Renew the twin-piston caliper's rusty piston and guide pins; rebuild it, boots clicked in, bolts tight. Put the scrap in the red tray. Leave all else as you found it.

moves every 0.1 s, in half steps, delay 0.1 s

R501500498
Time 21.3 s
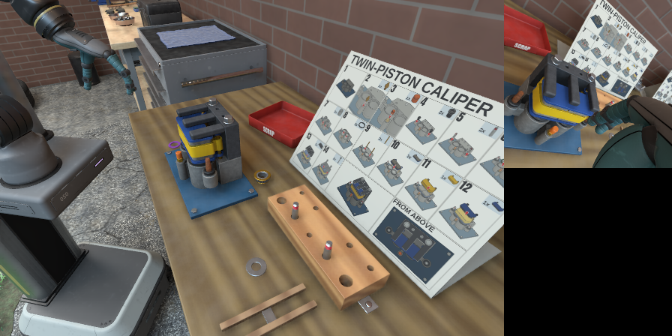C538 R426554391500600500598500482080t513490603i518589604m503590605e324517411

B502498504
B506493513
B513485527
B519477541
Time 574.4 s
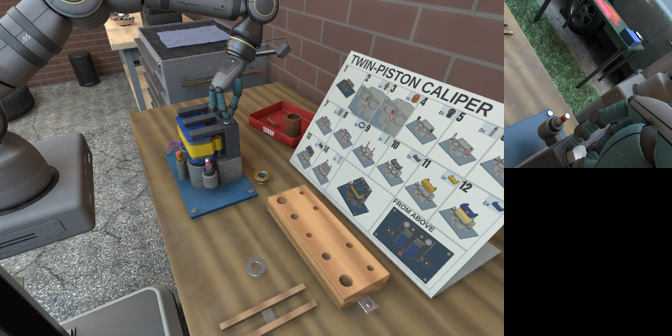C538 R486570388500600500426500433000t508533602i523548605m502541603e429514385

hold
R499502488t507529484i490484493m500488493
Rt506528485m499488493
Rt505520491i491489496m500495497
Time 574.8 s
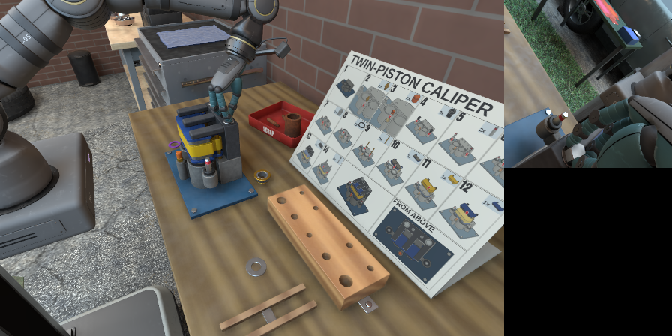C538 R486570388500600500426500433000t510533603i526547605m504540603e429514385

Rt504501499i494502499m501510501
Rt503487501i495511500m501519502
Rt503485502i496510499m501522503
Rt503485501i499509499m501524504
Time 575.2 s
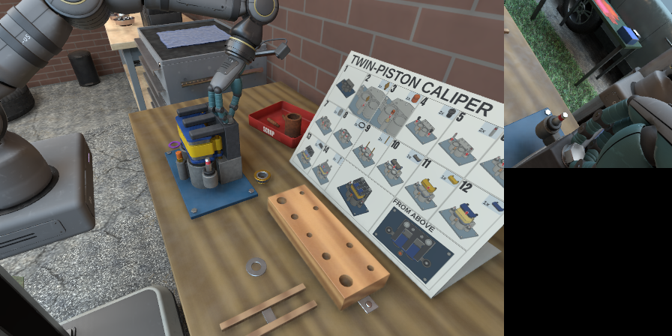C538 R485571387500600500425500434017t512524604i521556605m505552603e429513385

Rt501492501i498505500m501513502
Rt500498500i499501500m500502500
Rm500497500
hold
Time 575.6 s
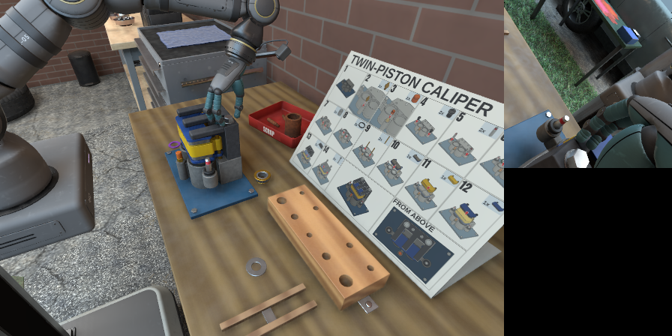C538 R485571387500600500425500434031t513517604i520560605m505562605e429513385

hold
R500482500500452500500
R500466500500404500500
R498456504500362500500e410412495
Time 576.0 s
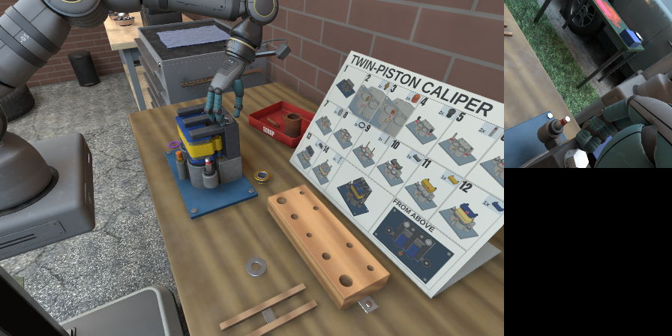C538 R486569387500600500437500423030t513518604i520560605m505561605e426511386

R495458506500344500500
R491470518499336502500
R485482533497334501500
R477492549498332499500
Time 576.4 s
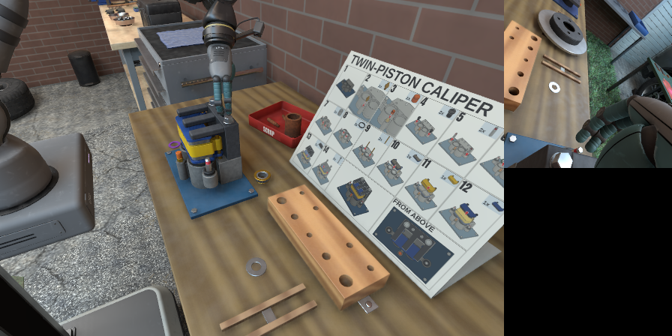C538 R485564389500600501514501401030t513518604i520560605m505561605e410496381

R470498561498334499500
R466500568500334500500
R465500572500334500500
R463500571500334500500
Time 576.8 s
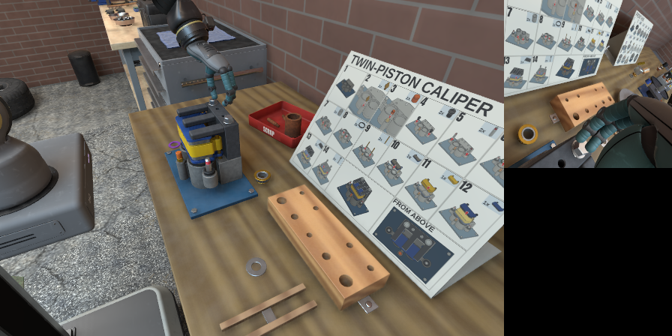C538 R480564398500600500584500446030t513518604i520560605m505561605e397486368

R465500567500338500500
R473500551500358500500
R483498536503380499500
R492498523503400499500
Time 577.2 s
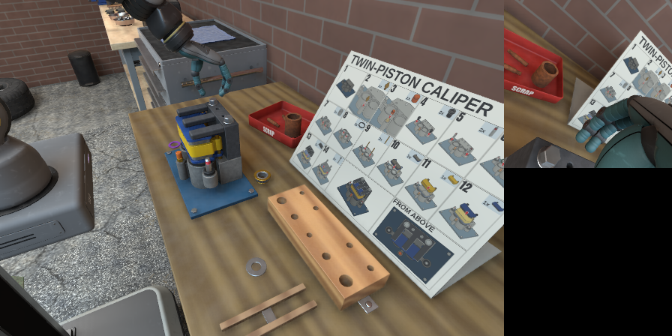C538 R475564407499600499597501522030t513518604i520560605m505561605e392484358

R497500514503410499500
R501504507501414498500
R503508504501414498500
R505510503501414498500
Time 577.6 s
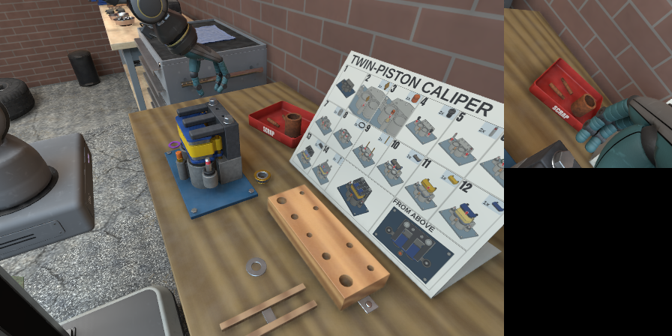C538 R474565409499600499578502563030t513518604i520560605m505561605e394484358

R504518502503404499500
R503530504503382499500
R503536504505378498500
R504528502505406498500
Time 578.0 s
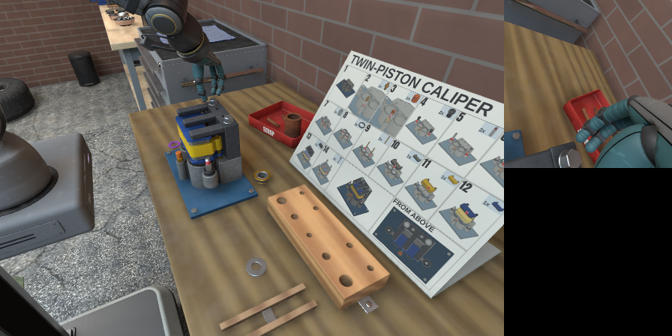C538 R474569409499600498534502594030t513518604i520560605m505561605e402486362

R504516502505444498500
hold
hold
hold
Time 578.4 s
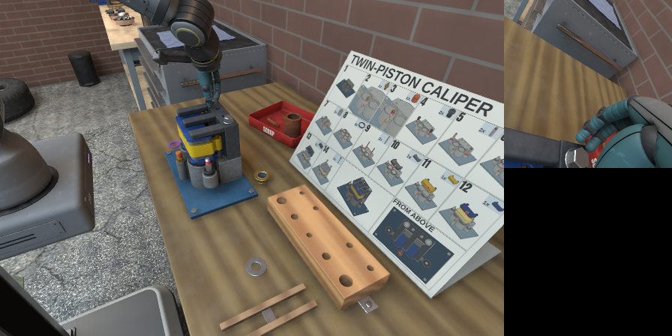C538 R474571409500600500510500599030t513518604i520560605m505561605e408488365

hold
R500500500500484500500
R500502500500470500500
R502502501500468500500
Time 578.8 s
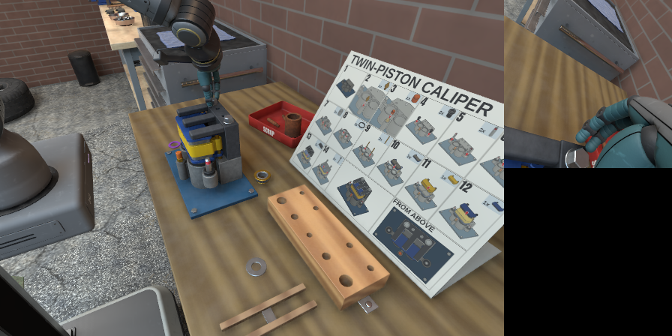C538 R474571409500600500505500600030t513518604i520560605m505561605e409489365

hold
hold
Rt499501500
hold
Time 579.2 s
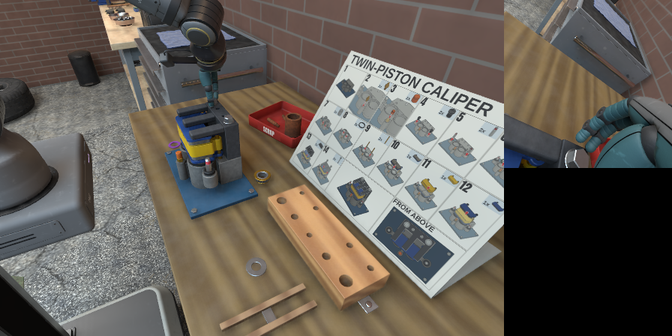C538 R474571410500600500495500600029t513518604i520560605m505561605e411490366

hold
Rt499505500i500495500m500495500
hold
Ri500495500
Rt500505500i500495500m500495500
Ri500495500m500495500
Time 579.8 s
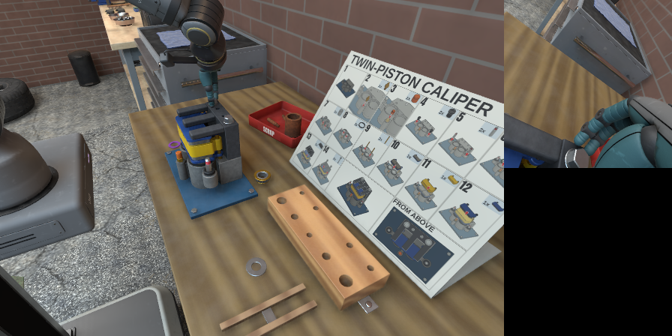C538 R474571410500600500495500600021t513522605i520555605m505556605e411490366

Rt500504500i500495500
Rt500505500i500495500m500495500
Rt500505500i500495500m500501500
Rt500506500i500495500m500501500
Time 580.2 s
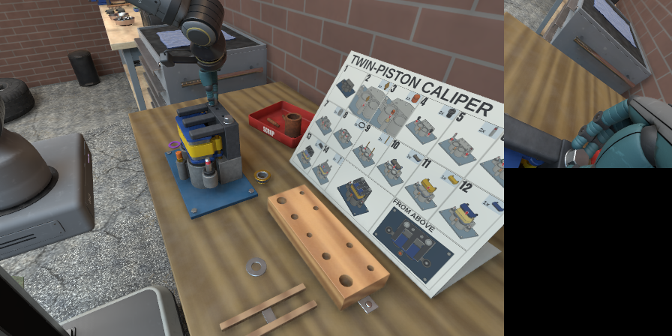C538 R474571410500600500495500600013t513525605i520550605m505552606e411490366

Rt500501500
Rt501513496i498494498m500493498
Rt503524490i497489495m499487495
Rt504533483i496485492m499483492
Rt504531484
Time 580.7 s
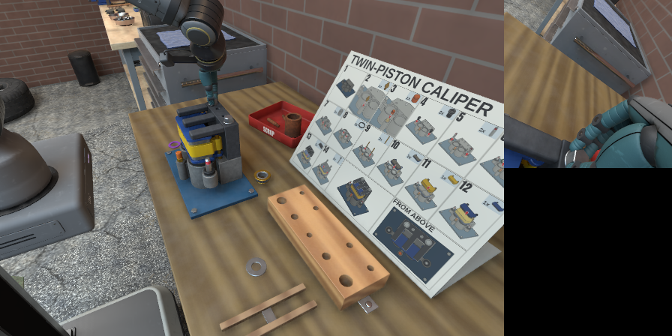C538 R474571410500600501495499600009t513528605i520547605m506552606e411490366

R503502499498504499500t504531484i497485493m499482491
R503500499498510499500i497484493
R500500500497518501500
R500500500499530502500i494489495m497481490
R502502501499540502500t504531484i494492496
